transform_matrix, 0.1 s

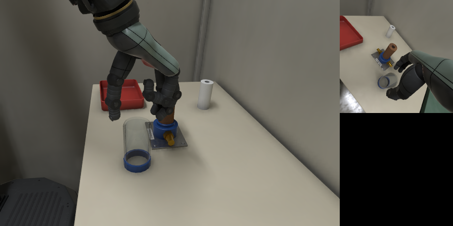R 516 -293 132, -16 -7 -98, 91 37 -18, 70, tips 20 11 149, 31 100 150, 9 101 150, -13 50 76. Camera 501 -678 346, 17 85 -49, 99 -16 7
matrix: -0.378 0.912 -0.160 0.516 0.926 0.371 -0.073 -0.293 -0.007 -0.176 -0.984 0.132; gripper: 0.070; thumb: 0.020 0.011 0.149; index: 0.031 0.100 0.150; middle: 0.009 0.101 0.150; ring: -0.013 0.050 0.076

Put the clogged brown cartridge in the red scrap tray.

matrix: -0.432 0.894 -0.117 0.520 0.900 0.418 -0.127 -0.279 -0.064 -0.160 -0.985 0.164; gripper: 0.071; thumb: 0.019 0.011 0.149; index: 0.030 0.100 0.150; ring: -0.014 0.049 0.079
